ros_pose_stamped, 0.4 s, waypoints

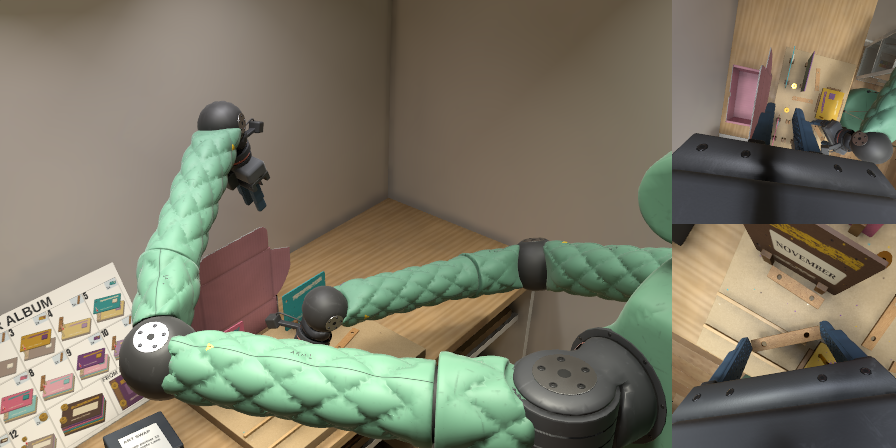R 669 345 896, 18 30 -94, 86 -51 0, 95. L 880 307 1217, 14 -31 -94, -95 -31 -4, 25. Camera -368 818 1942, 75 -42 -51, -50 -87 -2
right_pose: {position: {x: 0.6691, y: 0.3451, z: 0.8957}, orientation: {x: -0.855, y: -0.488, z: -0.155, w: 0.086}}
right_gripper: {position: 0.0955}
left_pose: {position: {x: 0.8799, y: 0.3069, z: 1.2169}, orientation: {x: 0.794, y: -0.583, z: 0.153, w: 0.084}}
left_gripper: {position: 0.0255}

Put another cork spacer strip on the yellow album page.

right_pose: {position: {x: 0.6609, y: 0.3179, z: 0.9082}, orientation: {x: -0.724, y: -0.667, z: -0.129, w: 0.119}}
right_gripper: {position: 0.0854}
left_pose: {position: {x: 0.8799, y: 0.3071, z: 1.2169}, orientation: {x: 0.794, y: -0.583, z: 0.153, w: 0.084}}
